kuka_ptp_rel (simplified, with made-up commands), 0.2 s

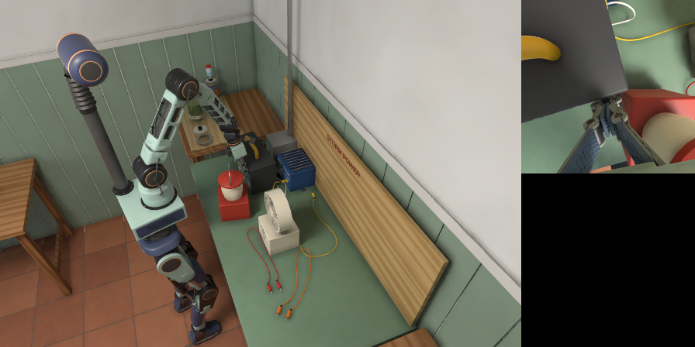R joints -1 29 12 123 -36 28 52, 452 38 944, 12 -15 -98, -17 -98 13, 0. Torso joints 437. Base. Camera -112 -1128 2149, 35 64 -69, 85 -53 -5

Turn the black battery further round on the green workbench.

PTP_REL {A1 -1.15, A2 -0.96, A3 -0.48, A4 1.77, A5 -0.50, A6 -0.77, A7 1.51}
GRIP(0.4)
SET_base({forward 0.5, left -0.2, turn_left -0.05})
